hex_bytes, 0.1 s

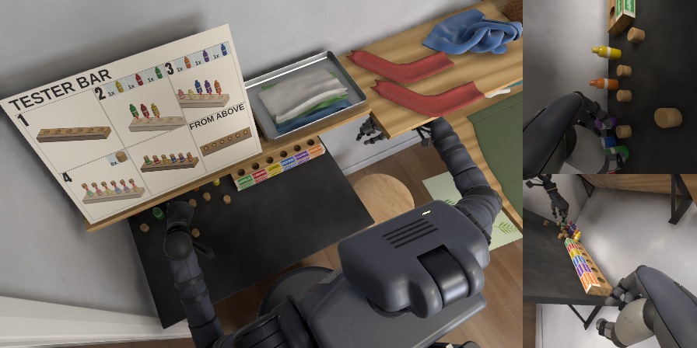R 356 1013 614, -51 85 -10, -86 -50 13, 10, tips 15 29 124, 15 65 125, 6 43 74, -10 40 66, -21 39 60. L -278 1025 333, -54 82 18, -32 0 -95, 23, tips 15 -20 125, 15 -73 125, 7 -43 74, -10 -40 66, -21 -39 59. Base. Camera 1085, 0 90 43, 100 0 0

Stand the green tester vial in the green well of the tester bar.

800800800800800800E4D8008008008008008008008008008008008008008008007AA7FA854800800800C2D800800800800800800800800800800800800800800800800800800
